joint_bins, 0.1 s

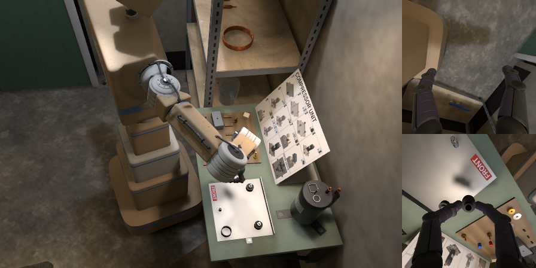R joints 80 75 -118 116 -55 -18 5, 235 -435 887, 1 1 -100, -51 86 0, 21, tips 0 -20 145, 0 18 146. L joints -19 42 -66 67 -2 -30 4, -72 402 619, -13 10 -99, -33 93 14, 126, tips 0 75 146, 0 -74 147. Torso joints 623. Base. Camera -159 -961 2181, 23 49 -84, 93 -37 4

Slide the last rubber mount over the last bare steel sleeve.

127 144 128 129 130 130 112 12 128 128 128 128 128 128 128 128 128 128 128 128 128 255 128 128 128 128 128 128 128 128 128 128
